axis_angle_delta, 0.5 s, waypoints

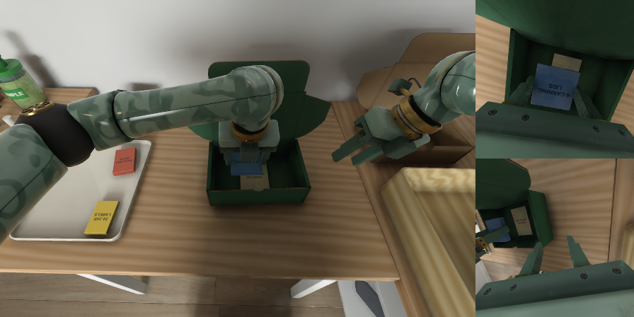R 453 -234 139, 12 37 -92, 8 -93 -36, 45. L 480 -19 99, 19 1 -98, 3 -100 -1, 71. Base. Head 0 52. Camera 173 -1 491, 62 0 -78, 0 -100 0

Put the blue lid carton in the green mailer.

right position: 0.0 0.1 0.0
left position: 1.0 -2.6 -7.1; rotation: -0.45 -0.89 0.00 1.1; gripper: 6.9
base: 0.0 0.0 0.0
head: -0.1 0.0
